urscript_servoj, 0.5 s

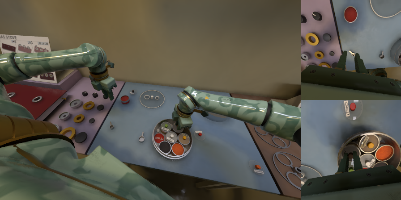R joints 91 2 -107 84 -118 87 -67, 431 44 66, -1 0 -100, -82 -57 1, 15. L joints 120 89 -116 125 124 -108 71, 342 409 180, -1 1 -100, 0 -100 -1, 25. Torso joints 357. Base. Camera 129 40 553, 59 34 -73, 50 -87 0
servoj([1.5915, 0.0330, -1.8617, 1.4609, -2.0624, 1.5154, -1.1776]) # right
rq_move(221) # right
servoj([2.0885, 1.5471, -2.0167, 2.1814, 2.1577, -1.8822, 1.2361]) # left
rq_move(198) # left
set_torso([0.357])
set_base([0.000, 0.000, 0.0000])

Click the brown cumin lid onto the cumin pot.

servoj([1.6052, 0.0352, -1.8564, 1.4695, -2.0552, 1.5251, -1.1789]) # right
rq_move(254) # right
servoj([2.0879, 1.5469, -2.0174, 2.1811, 2.1563, -1.8805, 1.2355]) # left
set_base([0.000, 0.000, -0.0003])
